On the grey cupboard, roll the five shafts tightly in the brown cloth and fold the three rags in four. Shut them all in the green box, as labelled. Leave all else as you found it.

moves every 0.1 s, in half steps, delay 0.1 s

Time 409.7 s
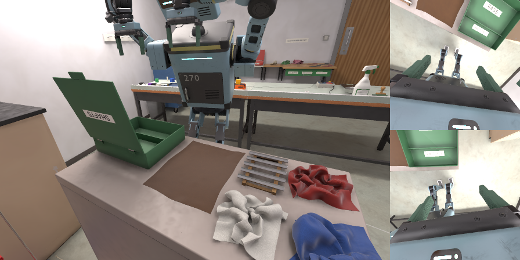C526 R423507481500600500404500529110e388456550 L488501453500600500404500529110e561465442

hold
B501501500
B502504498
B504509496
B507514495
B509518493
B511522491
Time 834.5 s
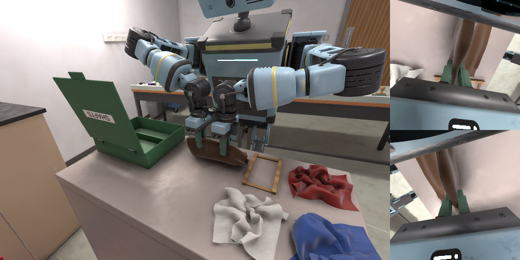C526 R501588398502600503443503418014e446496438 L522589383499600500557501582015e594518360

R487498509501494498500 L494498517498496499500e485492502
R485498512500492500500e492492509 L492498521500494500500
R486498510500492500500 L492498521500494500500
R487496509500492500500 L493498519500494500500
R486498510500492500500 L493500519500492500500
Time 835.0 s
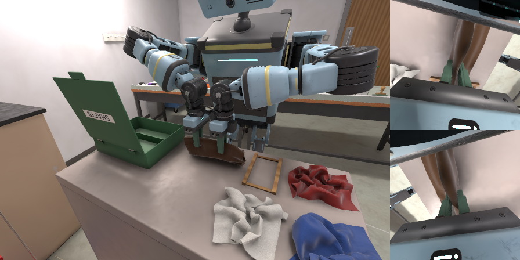C526 R498588401503600503449504414014e444495440 L520589387500600499551501586015e591517361

R485496509500492500500 L492498521499492502500
R486498510500494500500 L493500519499494502500
R491506506500496500500 L497506512
R496514502 L500514507
R497518501 L501518503
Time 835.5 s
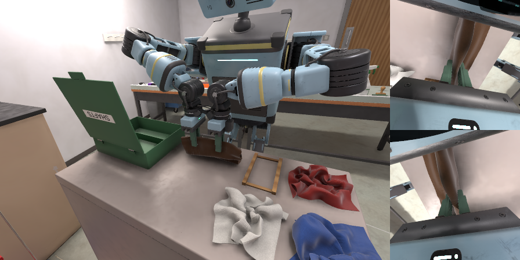C526 R496589403502600503454504411014e441496442 L518590391499600499546501589015e588519361

R498518499 L501518503
R500518500 L502518504
R499518502 L502516504
L502510504500502500500
hold
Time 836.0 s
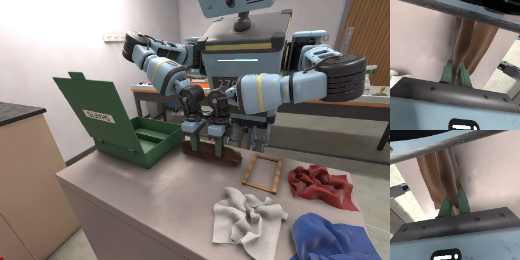C526 R496594404502600503454504411014e442499441 L519595391499600499546501589015e587522362

R498500499
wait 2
R498500499503502499500 L500500500501502498500
R496502495507502497500 L499500497507502497500
R494504494509500496500 L499502497509502496500
R494504491510500495500 L498504496510502495500
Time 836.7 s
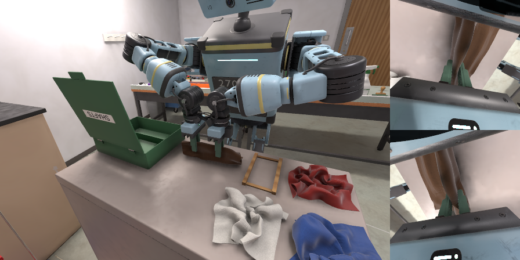C526 R496595403504600507454508411015e441501440 L518596391501600503545497589015e587523362

R495504492510502495500e503508495 L498504496510502495500
R494504494510502495500 L498502496510502495500
R494504491510500495500 L498502496510502495500
R494504491510500495500 L498502496510502495500
R493506493509502496500 L498504496510502495500
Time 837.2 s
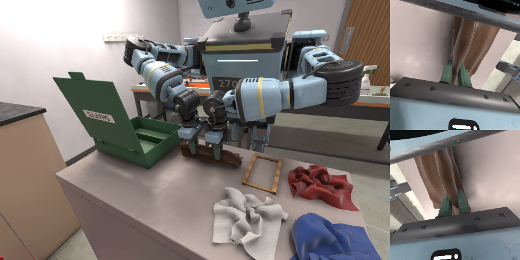C526 R495596401509598516455518412015e442504440 L517597389506599512545487588015e586525362

R494506494509502496500 L498504496510502495500
R495506492510500495500 L499502494511502493500e491502504
R494506491511500493500 L499502494511502493500
R493508493511502493500 L499504494510502495500
R494510494512502496500 L498504496510502495500
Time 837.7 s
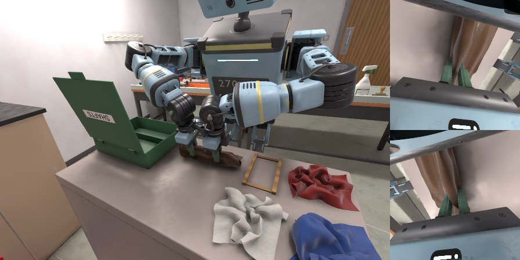C526 R494596399515595526457530415015e442509438 L517598387512597523543474586015e584527363

R494510494512500496500 L498504496510502495500
R494512491510500495500 L497506493510502495500
R499502502495502504500 L500502500496502502500
R503502507
R502504504496500502500
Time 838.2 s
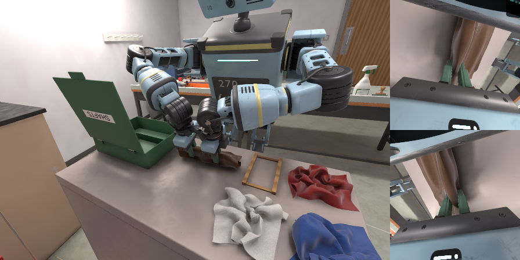C526 R494596399515595529456533416015e443510438 L516598387513596526543471585015e583528363

hold
hold
R498504499
R499504502499500502510 L500502500500502500510
R497506501497502501504 L500502500500502500505
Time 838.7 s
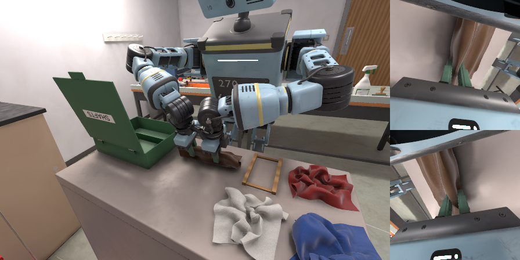C526 R494596399515594529457533416015e443510438 L516598387513596526543471585015e583528363

R498504499500502500504 L499500497499502502508
R498498499500500500500
R499498497500500500508 L498496499500500500504
L498496499
R498498499 L499496497
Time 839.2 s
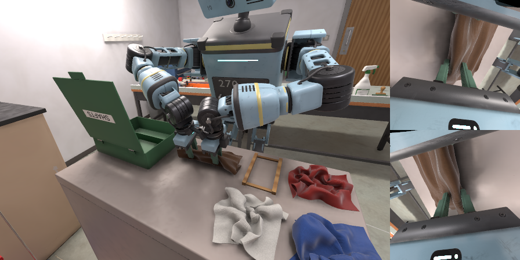C526 R493596399516595528456532416028e443510438 L516597387513596526544471585028e583528363

R496490495 L497492493
R493482489500500500504 L493484489500500500504
R492480486 L491478485
R493480484 L493478484
R493478484 L492480486
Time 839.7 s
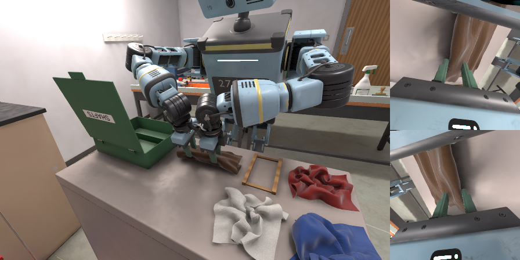C526 R491592396516595528456532416032e443509438 L515593384513596526544471585032e583526363

R492478486 L491480485
R494486491 L495486490
R498496496500500500503 L498494496500500500503
L500500500
hold
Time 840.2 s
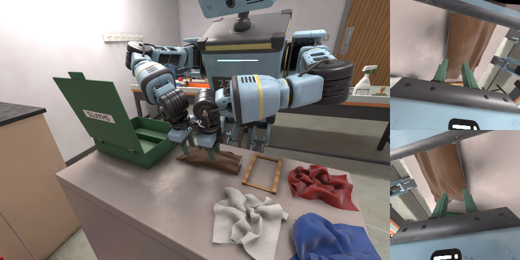C526 R490589394516595528456532416035e443508438 L513590381513596526544471585035e582524364

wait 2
R507500511492500505500e496480507 L511502512492500505500
R513500525485500509500 L521502523486500508500
R516500531481500512500 L526500526483500508500
R517502532479500511500 L524500525483500508500e527480491
R516502531480500509500 L524502525483500508500
